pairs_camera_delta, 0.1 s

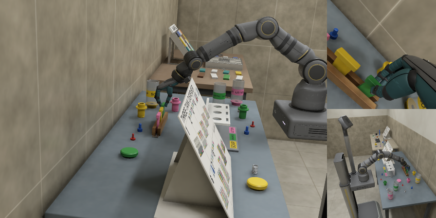R 0 -22 1671, -6 96 29, -99 -10 12, 7, tips 13 30 105, 18 50 106, 4 50 105. Base. Camera 539, 6 -96 -29

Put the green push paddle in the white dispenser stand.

position x=+0 y=+0 z=+0 grip=-7 thumb thumb_x=-1 thumb_y=+17 thumb_z=-6 index index_x=-1 index_y=-9 index_z=-3 middle middle_x=+1 middle_y=-8 middle_z=-3 | base forward=+0 left=+0 turn_left=+0.0
